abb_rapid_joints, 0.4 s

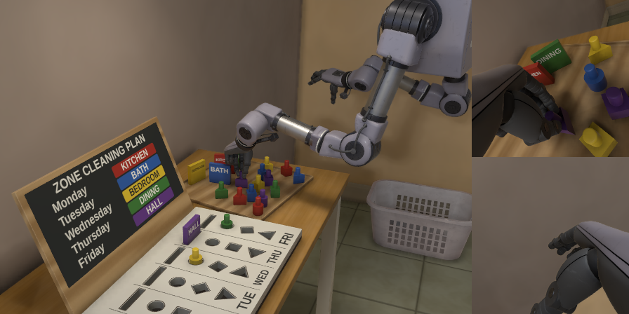R joints -13 18 128 155 49 -160, 482 -303 211, 52 -44 -74, 82 1 57, 96, tips 15 -12 123, 26 105 124, 5 106 125, -16 106 122, -40 102 103. L joints 7 6 95 27 -72 -35, 504 245 54, -1 0 -100, -82 57 0, 8, tips 15 -36 124, 22 -60 125, 5 -59 125, -11 -40 62, -27 -38 56. Torso joints 569. Base. Camera -326 1542 745, 51 -77 -38, -83 -55 0
T_ROB_R: MoveAbsJ [-13.4,18.5,128.3,155.0,49.3,-160.3], vmax, fine, tool0;
T_ROB_R: g_MoveTo 96.0;
T_ROB_R: Set_thumb [15.0,-12.0,123.1];
T_ROB_R: Set_index [25.9,105.4,124.4];
T_ROB_R: Set_middle [5.0,106.3,125.3];
T_ROB_R: Set_ring [-16.1,106.2,121.7];
T_ROB_R: Set_little [-39.7,102.0,103.2];
T_ROB_L: MoveAbsJ [7.3,5.9,94.9,26.8,-71.7,-35.0], vmax, fine, tool0;
T_ROB_L: g_MoveTo 8.2;
T_ROB_L: Set_thumb [15.0,-36.0,124.1];
T_ROB_L: Set_index [21.6,-60.0,124.8];
T_ROB_L: Set_middle [5.0,-58.5,125.1];
T_ROB_L: Set_ring [-11.4,-40.0,61.5];
T_ROB_L: Set_little [-27.1,-37.6,55.9];
Set_torso [568.9];
Set_base [0.0,0.0,0.0];

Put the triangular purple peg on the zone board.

T_ROB_L: MoveAbsJ [7.3,5.7,95.0,26.6,-71.7,-35.0], vmax, fine, tool0;
T_ROB_L: g_MoveTo 0.0;
T_ROB_L: Set_thumb [16.0,-49.0,120.0];
T_ROB_L: Set_index [21.6,-54.0,122.9];
T_ROB_L: Set_middle [5.0,-51.5,122.1];
T_ROB_L: Set_ring [-11.4,-40.8,57.1];
T_ROB_L: Set_little [-27.1,-38.6,52.5];
Set_base [0.1,0.0,0.0];
